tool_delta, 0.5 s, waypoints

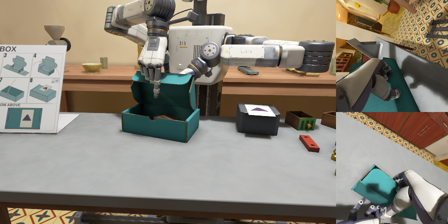R -17 129 693, 13 92 38, -30 40 -86, 72, tips 15 -12 123, 16 106 124, 7 43 74, -10 40 66, -22 39 59. L 21 226 768, -18 87 -46, 93 0 -36, 34, tips 15 -13 124, 15 -80 125, 6 -43 74, -10 -40 66, -21 -39 59. Base. Camera 287, 0 31 95, 100 -1 0

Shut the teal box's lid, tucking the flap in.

R499537534492500500500t500500500i500500500m499500501r500500500l500500500 L500500500500500500500t500500500i500501500m500500500r499500500l500500500
